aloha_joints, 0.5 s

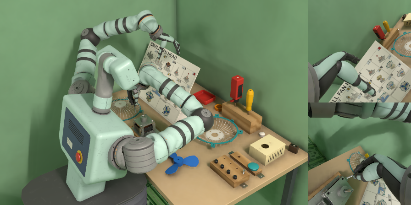R joints 103 16 -50 108 113 -93 40, 322 163 166, 0 -1 -100, -17 99 -1, 1, tips 13 33 105, 20 45 106, 6 48 106. L joints 136 83 -84 102 -110 93 -166, 554 222 312, 0 0 -100, -99 17 0, 81, tips 13 10 103, 18 -89 104, 3 -90 105. Torso joints 127. Base. Camera -285 -1021 1006, 43 72 -54, 84 -54 -5
[2.369, 1.443, -1.474, 1.785, -1.918, 1.617, -2.901, 1.00, 0.013, 0.010, 0.103, 0.018, -0.089, 0.104, 0.003, -0.090, 0.105, 1.790, 0.287, -0.873, 1.891, 1.967, -1.629, 0.694, 0.01, 0.013, 0.033, 0.105, 0.020, 0.045, 0.106, 0.006, 0.048, 0.106, 0.127, 0.000, 0.000, 0.000]

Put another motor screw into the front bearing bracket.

[2.363, 1.444, -1.475, 1.787, -1.917, 1.610, -2.897, 1.00, 0.013, 0.010, 0.103, 0.018, -0.089, 0.104, 0.003, -0.090, 0.105, 1.681, 0.250, -0.916, 1.915, 1.845, -1.609, 0.671, 0.00, 0.013, 0.040, 0.103, 0.020, 0.044, 0.104, 0.006, 0.043, 0.105, 0.129, 0.000, 0.000, 0.000]
